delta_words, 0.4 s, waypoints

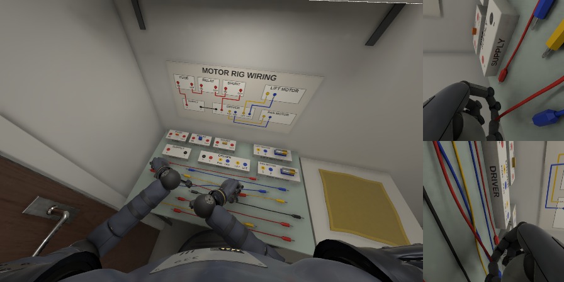R 120 637 205, 70 71 -11, 16 0 99, 0, tips 18 40 107, 19 52 108, 6 43 71, -10 40 63, -21 40 56. L -275 636 314, -70 71 0, 1 0 -100, 0, tips 19 -40 107, 24 -49 107, 6 -44 70, -10 -40 62, -21 -40 56. Base. Camera 676, 0 78 63, 100 0 0

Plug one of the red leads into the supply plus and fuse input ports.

R right 0 tipaway 0 open 1t501508496i501493496m500500495r500500496l500500497 L right 0 open 1t500493496i496504497m500500495r500500496l500500497 B500500500
